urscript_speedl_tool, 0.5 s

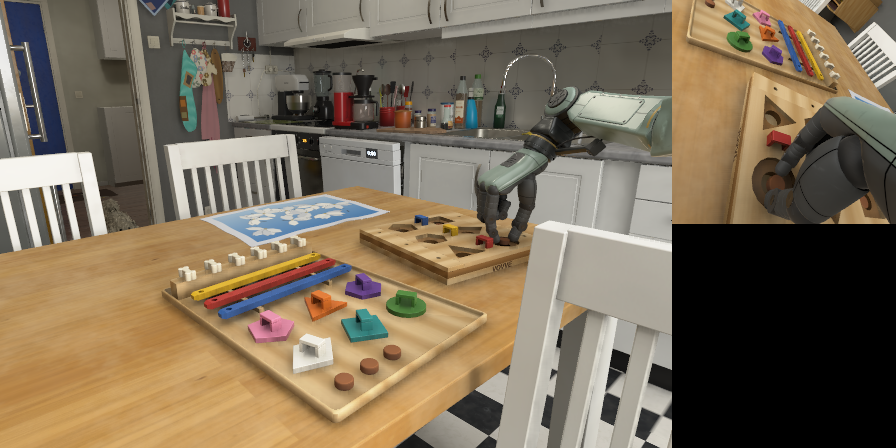R 322 272 840, 0 100 0, -99 0 -14, 9, tips 19 35 149, 21 73 151, 8 52 86, -13 49 76. Camera 321, -1 28 96, 100 2 0

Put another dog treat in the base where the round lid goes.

speedl(in_tool([0.000, 0.000, -0.005, 0.00, 0.00, 0.00]), a=5)
rq_move(224)
set_thumb([0.000, -0.003, 0.000])
set_index([-0.002, 0.009, 0.000])
set_middle([0.000, 0.000, 0.003])
set_ring([0.000, 0.000, 0.000])
